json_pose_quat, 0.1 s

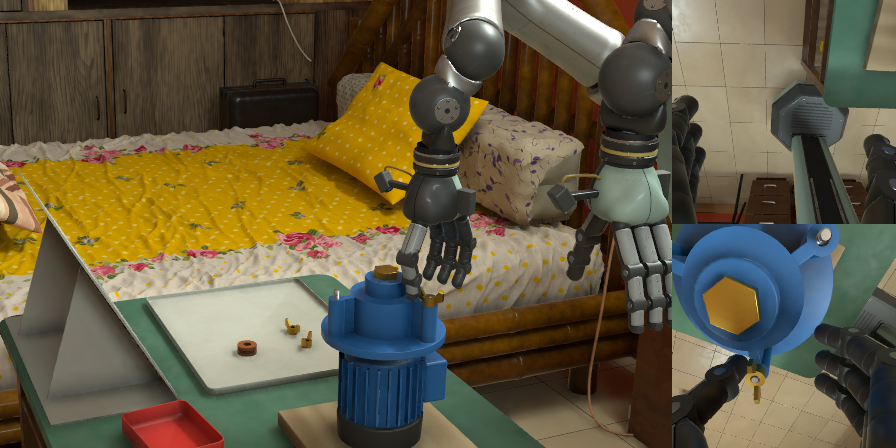R 530 -71 259, 0 0 -100, -86 -52 0, 53, tips 0 -38 146, 23 32 147, 0 33 147, -23 32 147. L 448 213 338, 0 0 -100, 0 -100 0, 126, tips 0 76 145, 23 -74 147, 0 -74 147, -23 -74 147. Base. Camera 1162 1165 781, -36 -88 -31, -93 37 2
{"right": {"position": [0.530, -0.071, 0.259], "rotation": [0.002, 0.871, -0.491, 0.002], "gripper": 0.053, "thumb": [0.000, -0.038, 0.146], "index": [0.023, 0.032, 0.147], "middle": [0.000, 0.033, 0.147], "ring": [-0.023, 0.032, 0.147]}, "left": {"position": [0.448, 0.213, 0.338], "rotation": [0.000, 1.000, 0.000, -0.001], "gripper": 0.126, "thumb": [0.000, 0.076, 0.145], "index": [0.023, -0.074, 0.147], "middle": [0.000, -0.074, 0.147], "ring": [-0.023, -0.074, 0.147]}, "base": [0.000, 0.000, 0.000]}

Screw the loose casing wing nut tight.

{"right": {"position": [0.538, -0.054, 0.256], "rotation": [0.002, 0.840, -0.542, 0.001], "gripper": 0.051, "thumb": [0.000, -0.035, 0.145], "index": [0.023, 0.033, 0.147], "ring": [-0.023, 0.033, 0.147]}, "left": {"position": [0.448, 0.213, 0.339]}, "base": [0.000, 0.000, -0.001]}
